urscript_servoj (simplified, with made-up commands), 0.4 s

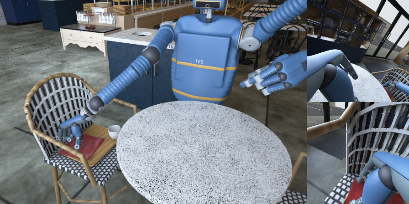R joints 85 -14 -54 52 31 -22 84, 917 -505 517, 34 5 -94, 17 -98 0, 40, tips 27 29 198, 26 121 200, 11 70 120, -19 64 107. L joints 154 35 -8 92 45 -54 -45, 681 345 1018, -14 -81 -57, -99 17 0, 54, tips 27 -20 198, 27 -130 200, 11 -70 120, -18 -65 107. Torso joints 54. Camera 1571 354 1345, -79 -39 -48, -45 90 1
right: servoj([1.4752, -0.2392, -0.9438, 0.9147, 0.5435, -0.3907, 1.4613])
right: rq_move(188)
right: set_thumb([0.027, 0.029, 0.198])
right: set_index([0.026, 0.121, 0.200])
right: set_middle([0.011, 0.070, 0.120])
right: set_ring([-0.019, 0.064, 0.107])
left: servoj([2.6839, 0.6148, -0.1310, 1.6092, 0.7928, -0.9428, -0.7830])
left: rq_move(166)
left: set_thumb([0.027, -0.020, 0.198])
left: set_index([0.027, -0.130, 0.200])
left: set_middle([0.011, -0.070, 0.120])
left: set_ring([-0.018, -0.065, 0.107])
set_torso([0.054])

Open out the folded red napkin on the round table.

right: servoj([1.4536, -0.2332, -0.9538, 0.8926, 0.5420, -0.3928, 1.4780])
right: set_index([0.027, 0.121, 0.200])
right: set_middle([0.010, 0.070, 0.120])
right: set_ring([-0.019, 0.064, 0.106])
left: set_index([0.027, -0.129, 0.200])
